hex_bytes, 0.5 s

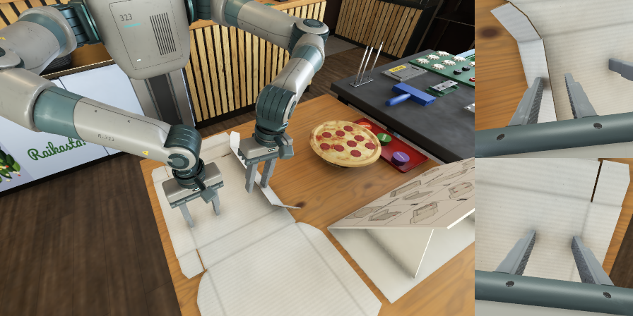R -125 557 321, 0 100 0, -89 0 -45, 65. L 25 530 399, -16 98 -8, -88 -18 -44, 40. Base. Camera 571, -4 72 69, 100 6 0

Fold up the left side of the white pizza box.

8008008008008008007E19F85F35C99A07FB7F8C3D800800800
